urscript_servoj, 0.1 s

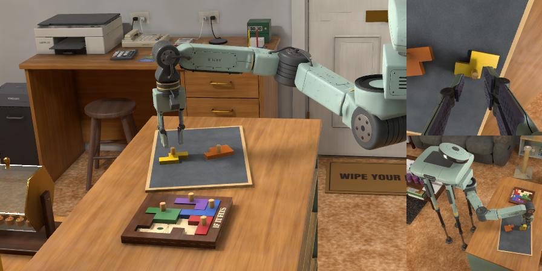R joints 54 100 -81 79 -82 101 -90, 794 -133 70, 0 0 -100, 89 45 0, 34. Torso joints 618. Base. Camera 290 1565 757, 22 -91 -36, -97 -21 -6
servoj([0.9343, 1.7440, -1.4137, 1.3829, -1.4274, 1.7550, -1.5639])
rq_move(183)
set_torso([0.618])
set_base([0.000, 0.000, 0.0000])

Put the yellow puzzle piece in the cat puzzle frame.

servoj([0.9372, 1.7240, -1.4294, 1.3979, -1.4427, 1.7347, -1.5573])
set_base([0.000, 0.000, -0.0001])
